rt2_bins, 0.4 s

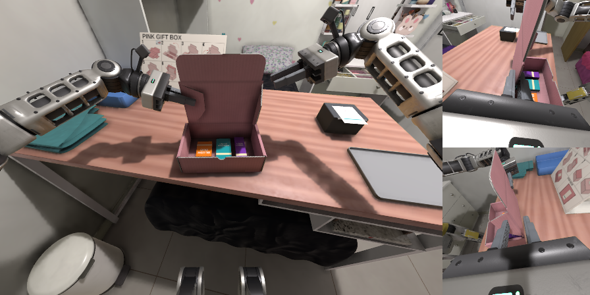R 536 -154 224, 2 90 -44, 100 0 3, 30. L 524 87 172, 5 -94 -34, -99 1 -17, 7. Base. Head 0 46. Camera 120 0 386, 70 0 -72, 0 -100 0

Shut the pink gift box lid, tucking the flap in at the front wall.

0 140 171 167 87 130 127 208 124 129 127 127 117 128 255 128 128 128 128 128
